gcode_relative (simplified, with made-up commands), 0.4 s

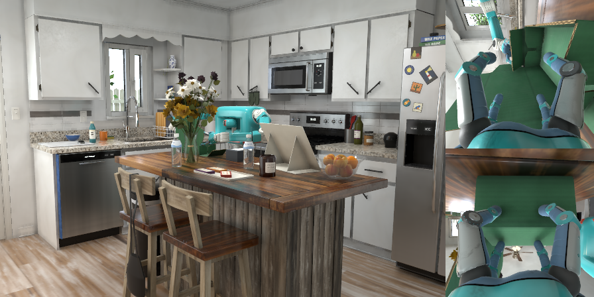R 466 -119 1021, -1 87 -50, -71 34 61, 81, tips 0 -47 123, 47 0 123, 0 48 123, -50 0 123. L 455 97 1050, 1 -99 -12, -69 8 -72, 98, tips 0 56 123, 56 0 123, 0 -55 123, -56 0 123. Base. Camera 2312 2411 1340, -65 -75 -12, -75 66 0

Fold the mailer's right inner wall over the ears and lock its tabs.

T1 G91 G1 X0.6 Y11.9 Z-6.4 A-22.2 B-0.2 C-0.1 S80.3
T2 G91 G1 X0.0 Y0.0 Z0.0 A0.0 B0.0 C0.0 S101.0
